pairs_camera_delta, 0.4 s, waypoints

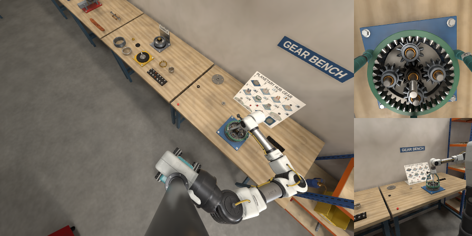R 498 104 1092, 1 36 93, 99 -13 4, 170, tips 0 -91 200, 79 46 199, -78 47 200. Base. Camera 1124, -1 -36 -93

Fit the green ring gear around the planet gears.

position x=+0 y=+3 z=+7 rotation rx=-0.1 ry=-0.2 rz=-0.4 grip=-14 thumb thumb_x=+1 thumb_y=+36 thumb_z=+5 index index_x=-51 index_y=-31 index_z=+5 middle middle_x=+50 middle_y=-29 middle_z=+6 | base forward=+0 left=-1 turn_left=+0.0
